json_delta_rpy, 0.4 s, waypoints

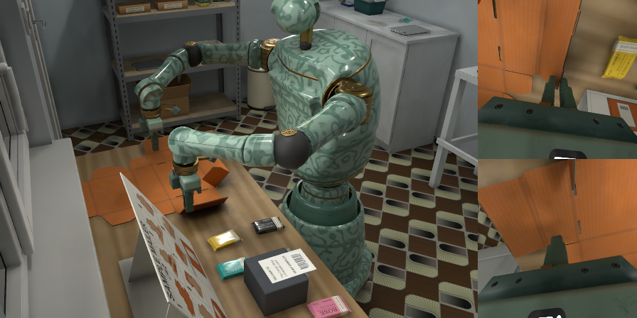R 584 -221 45, 0 3 -100, -1 100 3, 0. L 588 179 58, 1 -2 -100, -1 100 -2, 10. Base. Camera 857 1193 827, -33 -79 -51, -92 39 -1

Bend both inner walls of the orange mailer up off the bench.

{"right": {"position": {"x": 2.9, "y": 2.1, "z": -32.1}, "rotation": {"roll": 0.0, "pitch": -0.1, "yaw": 0.0}}, "left": {"position": {"x": 0.5, "y": -3.7, "z": -46.3}, "rotation": {"roll": 0.7, "pitch": 0.4, "yaw": 0.0}, "grip": 0.00}, "base": {"forward": 0.5, "left": -0.2, "turn_left": -0.1}}
